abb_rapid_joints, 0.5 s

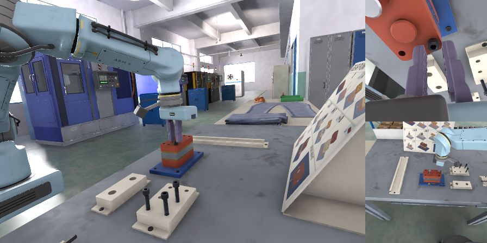R joints -75 -59 -108 90 -84 89 -38, 281 -512 101, 0 0 -100, -22 -97 0, 17. Torso joints 500. Camera -171 -785 237, 87 46 -18, 45 -89 -8
MoveAbsJ [-75.2,-59.0,-108.3,89.9,-83.5,88.6,-37.7], vmax, fine, tool0;
g_MoveTo 16.7;
Set_torso [499.7];

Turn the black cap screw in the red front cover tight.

MoveAbsJ [-74.3,-59.5,-107.5,90.1,-84.6,89.4,-94.0], vmax, fine, tool0;
